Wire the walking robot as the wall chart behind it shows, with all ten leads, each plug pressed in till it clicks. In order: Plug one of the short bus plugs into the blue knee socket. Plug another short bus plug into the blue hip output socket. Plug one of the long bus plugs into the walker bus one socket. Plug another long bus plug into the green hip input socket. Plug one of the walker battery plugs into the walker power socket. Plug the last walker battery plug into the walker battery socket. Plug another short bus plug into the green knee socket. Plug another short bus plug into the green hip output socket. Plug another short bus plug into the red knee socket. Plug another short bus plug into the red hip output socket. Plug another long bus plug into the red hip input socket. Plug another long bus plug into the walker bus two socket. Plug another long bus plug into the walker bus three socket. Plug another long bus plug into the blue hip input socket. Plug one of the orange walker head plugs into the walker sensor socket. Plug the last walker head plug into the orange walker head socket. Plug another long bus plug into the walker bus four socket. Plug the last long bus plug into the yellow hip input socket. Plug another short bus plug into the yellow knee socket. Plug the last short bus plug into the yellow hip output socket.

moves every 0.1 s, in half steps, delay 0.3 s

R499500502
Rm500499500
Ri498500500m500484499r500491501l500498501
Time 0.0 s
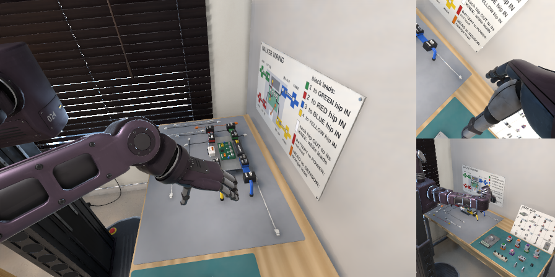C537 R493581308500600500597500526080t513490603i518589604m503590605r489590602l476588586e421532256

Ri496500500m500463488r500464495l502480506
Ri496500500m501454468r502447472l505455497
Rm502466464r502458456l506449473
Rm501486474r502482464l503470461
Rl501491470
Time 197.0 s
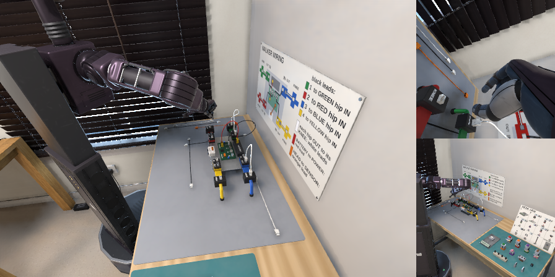C537 R492618460536591522504475597012t512522605i513557605m506536562r492534555l482532550e475549371

R449508543488488540500
R447518543488486540500
R450524545490486540500
R446536552490488540500
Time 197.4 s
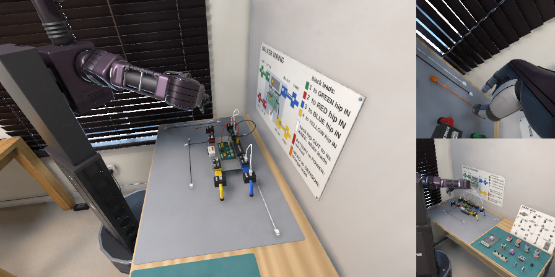C537 R480617469508598516501484599012t512522605i513557605m506537562r492534555l482532550e477554377

R443546557489488538500
R438556562488488539500
R435564567488488539500
R434570570489490538500
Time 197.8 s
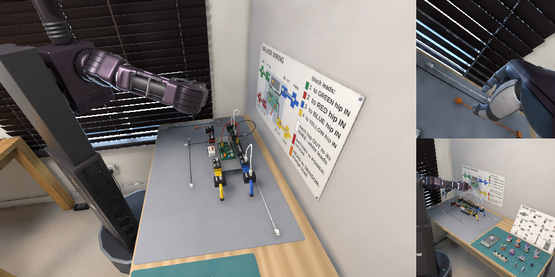C537 R469623479480598508495491599012t512522605i513557605m506537562r492534555l482532550e479565389

R434570570489490538500
R435572567489490538500
R437570565490490534500
R441564549493492527500e452546583
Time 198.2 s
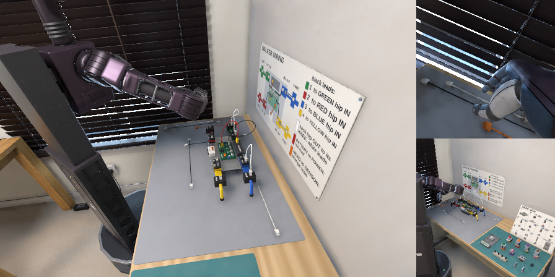C537 R455637492454589497489497599012t512522605i513557605m506537562r492534555l482532550e474580407

R451552532494494518500
R467538515
R480524503
R489512499
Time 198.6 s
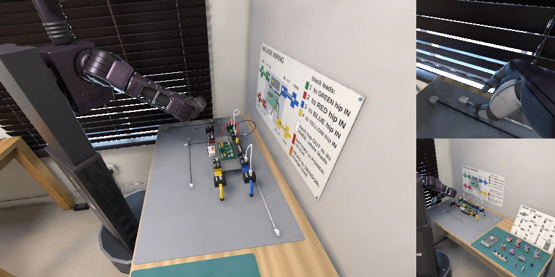C537 R444648502438578489483500599012t512522605i513557605m506537562r492534555l482532550e466590422

hold
R498500499500500500500
hold
hold
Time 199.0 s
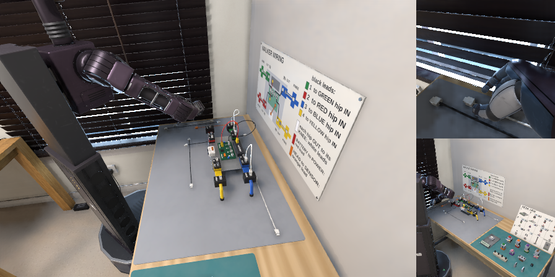C537 R440653503437577489482500598012t512522605i513557605m506537562r492534555l482532550e462593426

hold
R496504499500504500500
R489508499500506500500
R484514496499508498500
R480518495499508498500
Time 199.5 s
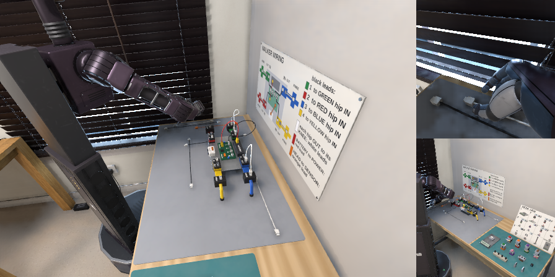C537 R440653503437576489483500598012t512522605i513557605m506537562r492534555l482532550e462593426

R481518497500506500500
R481516499
R485512500
R489508499
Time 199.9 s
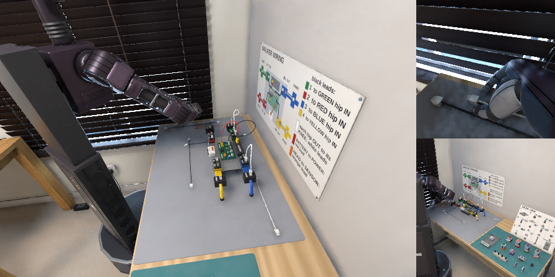C537 R437656502436577492488500599012t512522605i513557605m506537562r492534555l482532550e462594424

hold
hold
R496504499t500505500i500496500
hold
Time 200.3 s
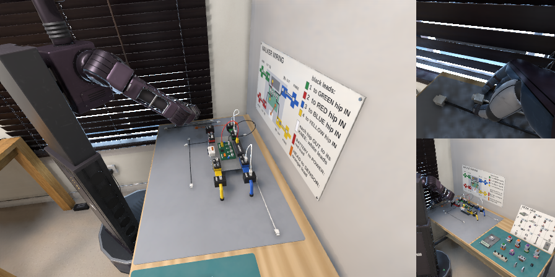C537 R435658502436576492488500599012t512522604i513557605m506537562r492534555l482532550e460596424

Rt500505500i500496500
Rt499506499i500496500
Rt499507499i500496500
Ri500496500
Ri500496500
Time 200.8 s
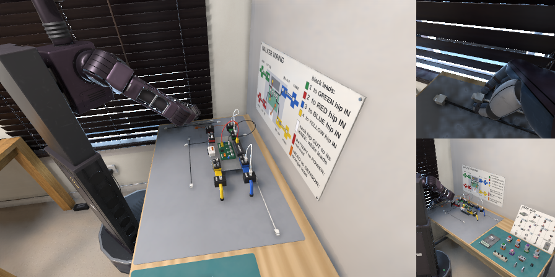C537 R435658502436577492488500599008t513524605i513553605m506537562r492534555l482532550e460596424

Rt499502499
Rt499509498i501493498m500500499
Rt500517494i502487494m500500497r500500498l500501498
Rt501523491i503481491l501500498
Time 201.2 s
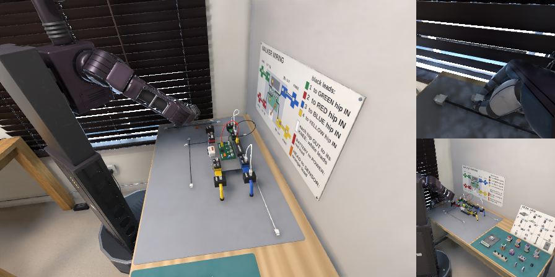C537 R435658502436576492488500599004t514526605i513550606m506537562r492534555l482532550e460596424

Rm500500497r500500497l501501498
Ri502482492m500500497l501500498
Ri498482491r500500498
Rt503521492m500500497r500500498l500500498
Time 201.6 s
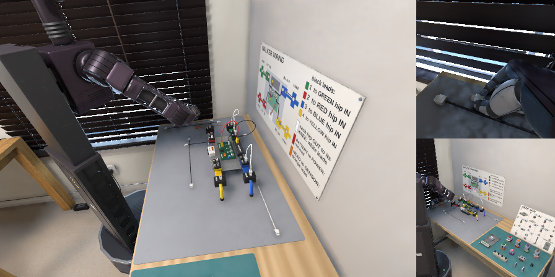C537 R435658502436576492488500599001t514528604i517548605m506537560r492534553l482533548e460596424

hold
Ri503482492m500500498r499500498l500500498
R498496499499500498500m500500498r499500498
R502482493497500495500
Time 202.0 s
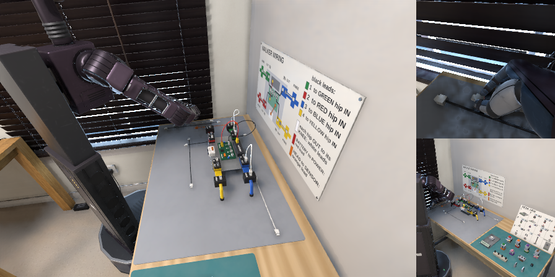C537 R435658502436576492488500599001t514528604i513548605m506537557r492534551l483533546e460596424

R510470485495498491500t502517494i498485493m500501498r500501498l500501499
R520466474491494484500t504511496i496489495
R528468466488492478500t506513495i497486494
R537472459485492473500t506516495i501484494r500501499l500501499
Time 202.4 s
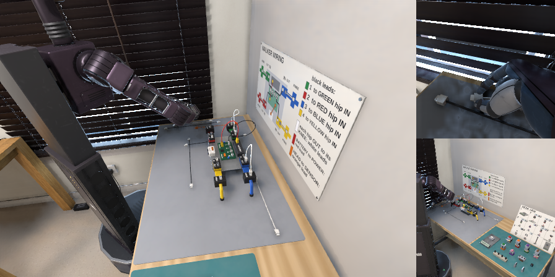C537 R435657501437577492488501599000t512529604i520548605m506537554r491534549l482533544e461595423

R538476455483492469500t504518493i503484493
R539480452483492467500t501520492i503482492r500501499
R541482452485492467500i504481491
R541486454485492467500i501480491
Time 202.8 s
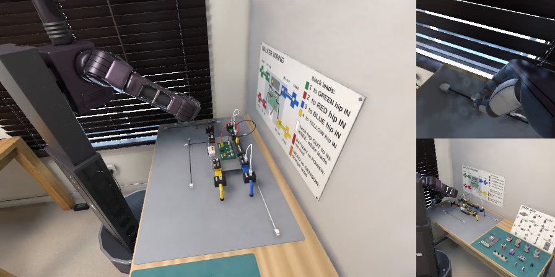C537 R443651494452586482485513598001t517529604i513549605m506538553r492535547l482535543e471585417

R544486457486494464500i499479490e524460481
R544484463486494464500t503519492i503481491
R546482469488494464500
R547482475490494463500
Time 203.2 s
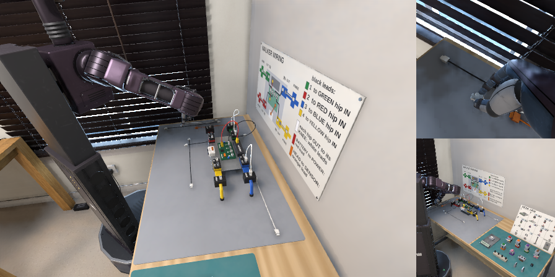C537 R452648483474592470484526595001t515529604i514549605m506538553r492536547l482535542e476577412

R551482482492496463500
R551482488494496462500t500518493i503482492
R552482494496498462500t499512496i502487496
R553480498498498461500t498508498i499491497
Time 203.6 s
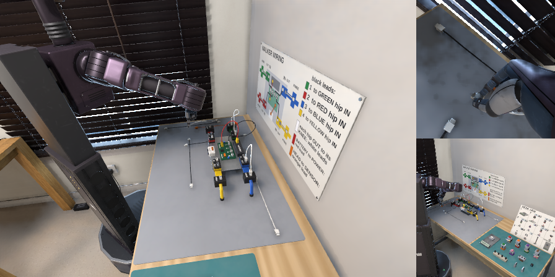C537 R463644477499593463489536593001t517529604i513549605m506538553r492536547l482535542e479572410

R555478504500498463500t501508498i496490496
R556478510502498462500i500490496
R557478514505498464500t503510497
R559478517507498463500i501492497
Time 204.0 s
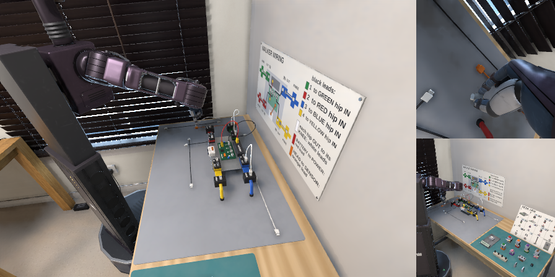C537 R475640476524589461498540592002t514528605i514550606m506538553r492536547l482535542e480570410

R561476519511498464500t501510497
R560474517513500465500t500512496i502491497
R561470513518500466500t500513496i502488496
R557464505521498470500t500515495i502486495
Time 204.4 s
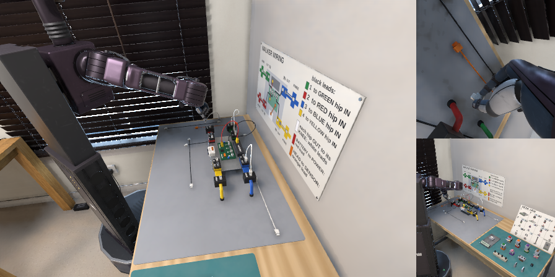C537 R488636479546582465507536593002t516528605i513549605m506538553r492536547l482535542e480569411

R548458493522494473500t501517493i503483493
R525450469520488480500
R500448446519482487500t500515495i502485494
R476460432517480493500t500509497i499489495
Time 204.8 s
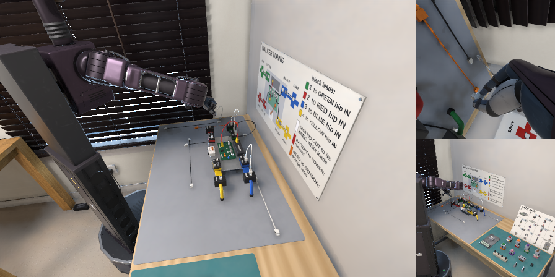C537 R501629482563573476513521597002t515529605i513549605m506538553r492536547l482535542e481567406

R462480434516482498500t501511496i499486494
R453502442516484498500t502514495i502485494
R456516452513486494500t502517494i503484494
R461524461511490493500t502519493i503482493
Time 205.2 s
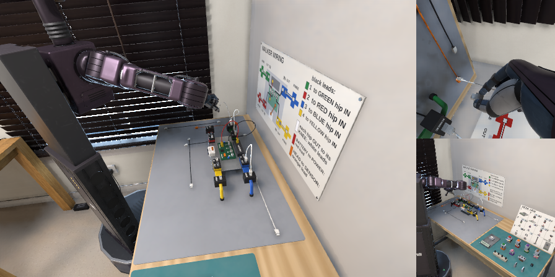C537 R502621473571570491504509600002t514529604i514549605m506538553r492536547l482535542e481562393

R469526469506492492500t501516494i502486494
R473528478504494493500t500509497i499491496
R481528484503496495500
R487528489501498498500t502508498i501491497
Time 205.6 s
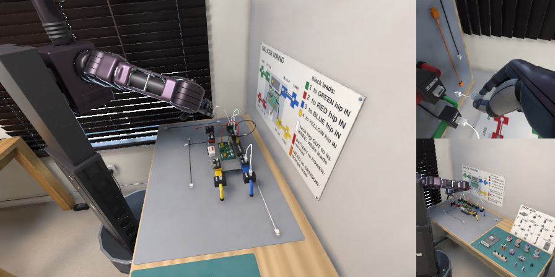C537 R493623463573568504494500600002t515529604i515549605m506538553r492536547l482535542e478559381

R492526494499498498500e500508508
hold
hold
R498500501t499509497
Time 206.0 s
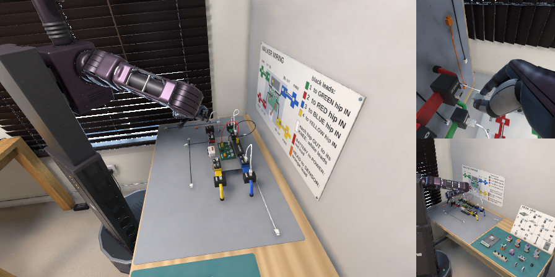C537 R489629459575565509491497600002t515528604i513549605m506538553r492536547l482535542e477562380

hold
hold
hold
R498502501496496493500
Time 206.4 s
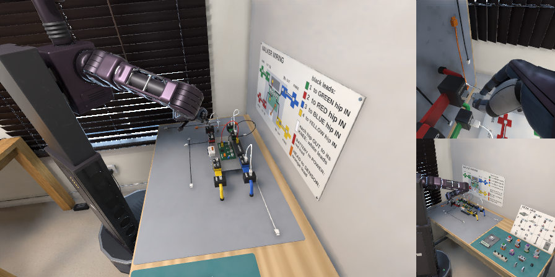C537 R489630459576565509490498600002t515528605i513549605m506538553r492536547l482535542e477562381

R498506501494490487500
R498508501494488485500
R498508499494490487500
R498504499496494493500
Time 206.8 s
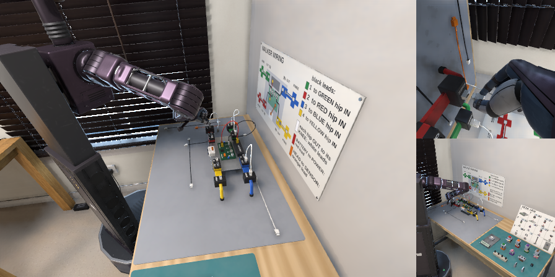C537 R489630459577564509490499599002t515528604i513549605m506538553r492536547l482535542e477562381

R498502501497498497500
hold
hold
hold
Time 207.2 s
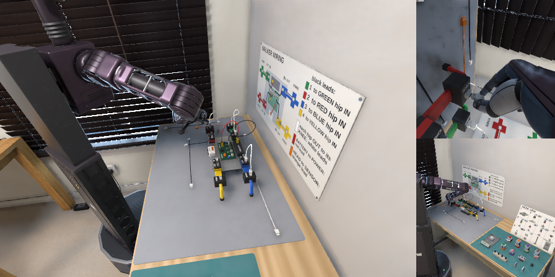C537 R489632459581557512483503598002t515528604i513549605m506538553r492536547l482535542e477563381

R496498501
hold
R496498499
hold
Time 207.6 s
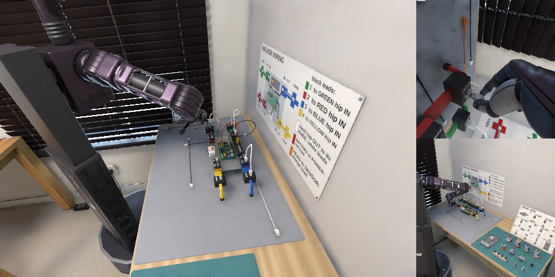C537 R489632459581557512483504598002t515528604i513549605m506538553r492536547l482535542e477563381

hold
hold
R499500502
R501502502
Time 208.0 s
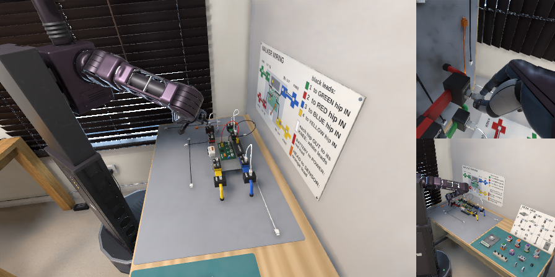C537 R489631459581557512483504598002t515528604i513549605m506538553r492536547l482535542e477563381

R501506502506504500500
R500508500515506502500
R498508501521508503500
R498508501524508504500t501510497i502489496
R498506501518506504500t501512496i502487495
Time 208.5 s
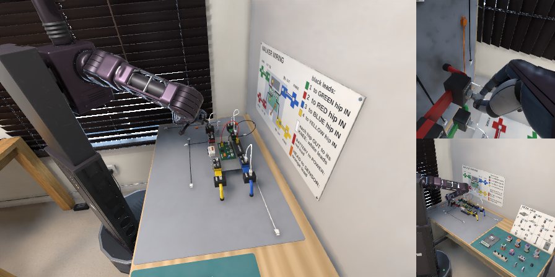C537 R489632459581557512485501599002t514528604i513549605m506538553r492536547l482535542e477564381

Rt503514495i503485494
R501504502502500499500t504516494i503484493
Rt504518493i503482492
Rt505519493i503480491
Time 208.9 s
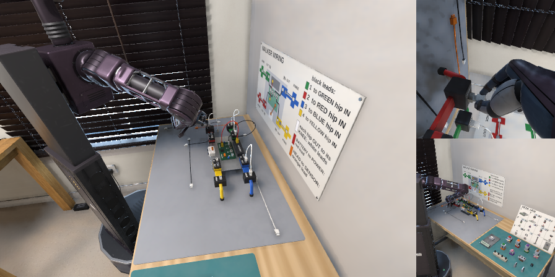C537 R489633459580557516489487599002t512529604i513549605m506538553r492536547l482535542e476566381

hold
R500504500i500479490
Ri502480491
hold
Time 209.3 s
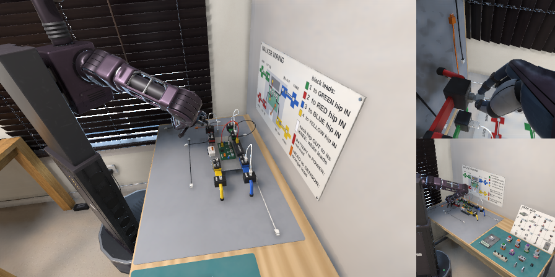C537 R489633459581557517489487598001t512529604i515549605m506538553r492536547l482535542e476566381

R500504500501500502500
R500506500511504501500t506519492
R500508500521508503500
R500510500528510505500
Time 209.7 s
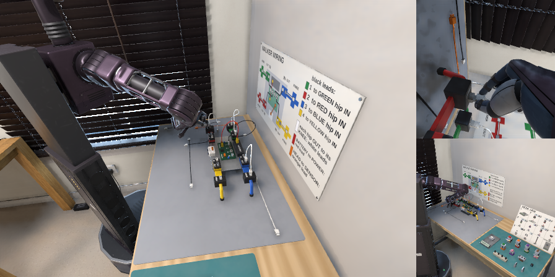C537 R489633459581557517489487598001t512529604i514549605m506538553r492536547l482535542e476566381

R500512500529510507500
R501514502526510505500
R502514501519508503500t509519493i503481491
R502512501511504501500
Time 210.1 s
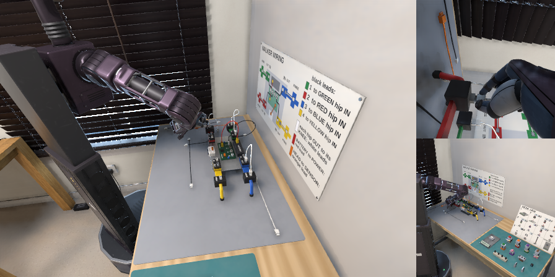C537 R489634459580556522496469595001t511530604i514549605m506538553r492536547l482535542e474570381

hold
R501508504
Rt511519493i504481492
hold
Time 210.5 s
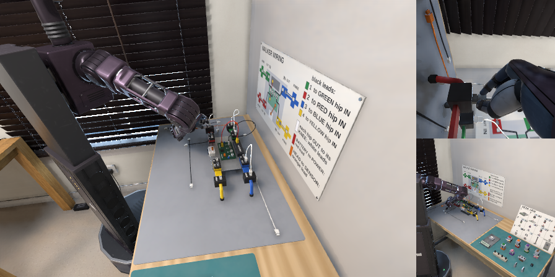C537 R489635458580554525499460592001t510530604i513549605m506538553r492536547l482535542e473572381

R501506504
R501502504
R501498504t507512497i502488496
Rt501502499i500498499
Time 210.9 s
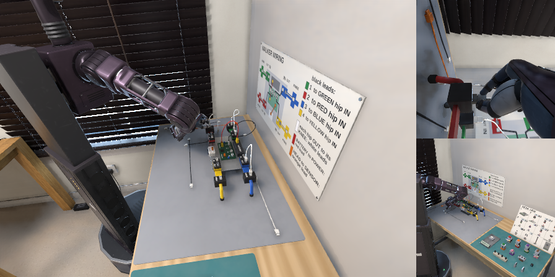C537 R489635458581554524499460592001t510530604i513550605m506538553r492536547l482535542e473572381

Rt499499500i500502500
Rt500497500i500504500
hold
hold
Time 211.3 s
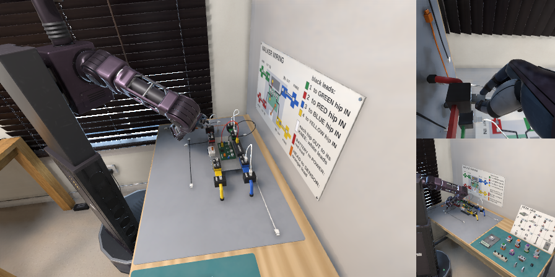C537 R489634459580555524499460592003t510528604i513551605m506538553r492536547l482535542e473572381

hold
hold
Ri500499500
hold
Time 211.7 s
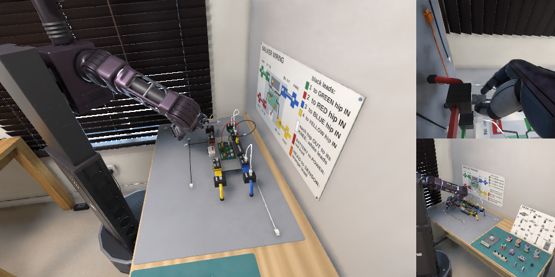C537 R489634459580555524499460592007t511526604i513553605m506538553r492536547l482535542e473572381

hold
R494494500
R487490499t500495500i499505500m500500501r500499501l500500501
R479486506t501494500m500500502r500498503
R476484519498502501500m500498506r500499505l500499503
R478488547497504503500t501498500i500502500m500499507r500499504l501498505
R483496577497506503500t501499500m499499506
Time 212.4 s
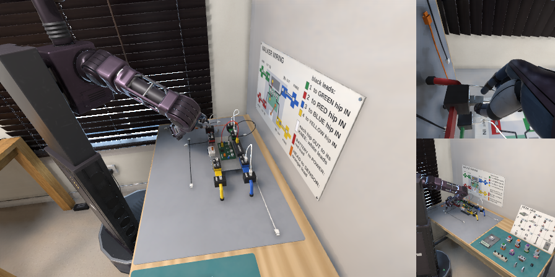C537 R488633459580555524499460592010t511523604i513556605m506538553r492535547l482535543e473572381

R494506593493510506500i500501500r500500502l500500503e500542570
R506514592490514509500m500500502r500500502l500500501e498540579
R517518578487520512500l500500501e498532577
R526522559483526515500m500501501r500500502l500500501e496524571
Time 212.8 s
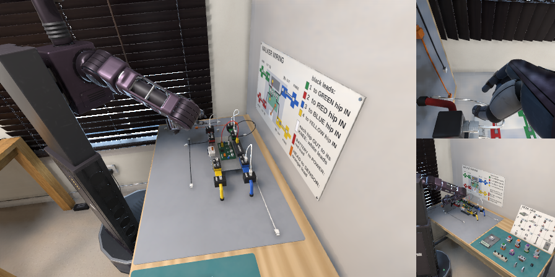C537 R484632469580556521503462593015t512520604i513559605m505536560r492534552l482533548e473576386

R531524547482530517500
R533526545480530518500
R535524545480530518500l501500501
R535524545478532518500
